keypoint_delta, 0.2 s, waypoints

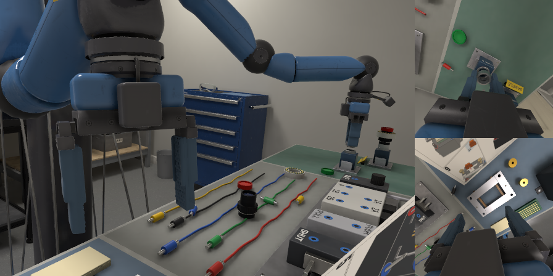R -61 130 275, 10 99 -10, -88 4 -48, 94. L 466 178 931, 0 100 0, 28 0 96, 32. Base. Camera 273, 1 21 98, 100 -7 0

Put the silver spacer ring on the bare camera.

R500500500 L499506499498500490504500509 B500500500
